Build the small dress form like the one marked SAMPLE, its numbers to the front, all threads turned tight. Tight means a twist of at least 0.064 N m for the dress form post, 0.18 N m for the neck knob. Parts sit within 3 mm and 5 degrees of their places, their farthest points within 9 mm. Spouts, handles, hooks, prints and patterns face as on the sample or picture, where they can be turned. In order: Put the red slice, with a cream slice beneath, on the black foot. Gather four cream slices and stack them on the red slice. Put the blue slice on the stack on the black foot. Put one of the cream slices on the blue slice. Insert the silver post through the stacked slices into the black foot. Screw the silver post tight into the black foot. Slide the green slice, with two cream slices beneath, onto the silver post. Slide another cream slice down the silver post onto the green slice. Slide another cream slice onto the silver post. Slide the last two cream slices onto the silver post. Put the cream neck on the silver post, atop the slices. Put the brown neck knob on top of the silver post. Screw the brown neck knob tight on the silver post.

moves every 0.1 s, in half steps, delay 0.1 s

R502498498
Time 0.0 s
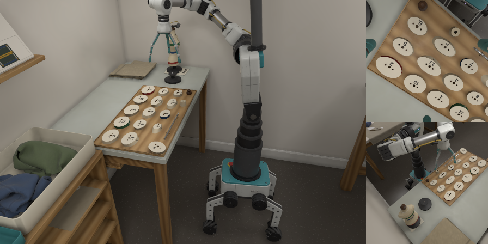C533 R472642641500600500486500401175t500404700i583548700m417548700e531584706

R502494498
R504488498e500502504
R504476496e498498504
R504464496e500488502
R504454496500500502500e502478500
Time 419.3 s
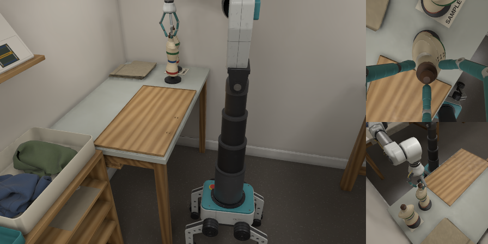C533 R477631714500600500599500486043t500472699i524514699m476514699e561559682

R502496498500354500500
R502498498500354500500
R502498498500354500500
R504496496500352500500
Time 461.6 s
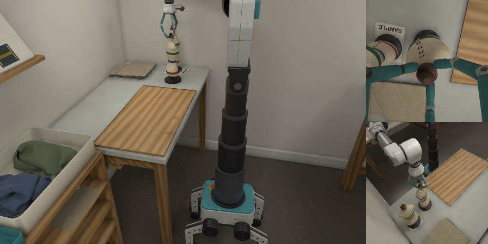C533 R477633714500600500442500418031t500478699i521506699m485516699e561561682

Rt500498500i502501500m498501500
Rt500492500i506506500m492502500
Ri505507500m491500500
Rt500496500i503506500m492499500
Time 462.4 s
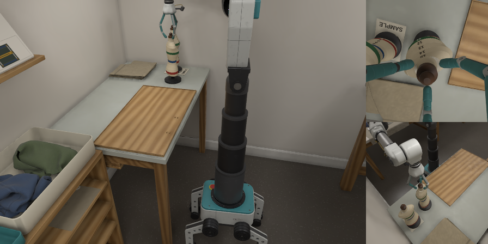C533 R477632714500600500444500417050t500468700i528515699m473516699e561561682

R502416496t500495500m495503500
R504402496
R504398496
R504402496
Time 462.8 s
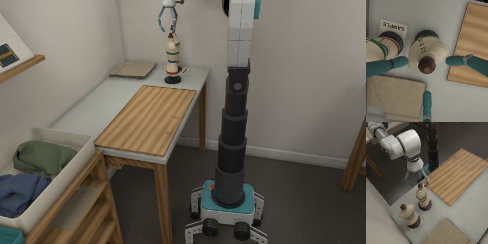C533 R477619714500600500444500417070t500458699i536520699m465521699e560559682

R502416496
R502438496
R502462496
hold
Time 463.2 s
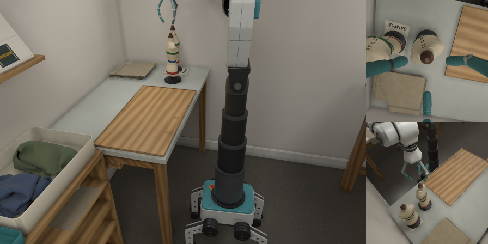C533 R477607714500600500444500417070t500458699i536520699m465521699e557559682

hold
hold
hold
hold
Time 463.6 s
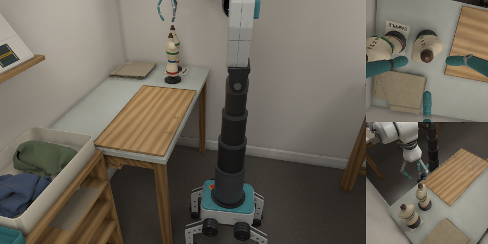C533 R477605714500600500444500417070t500458699i536520699m465521699e556559682

hold
hold
hold
hold
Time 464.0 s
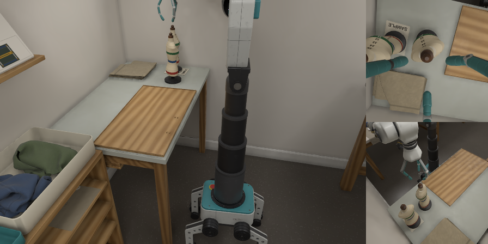C533 R477605714500600500444500417070t500458699i536520699m465521699e556559682

hold
hold
hold
hold
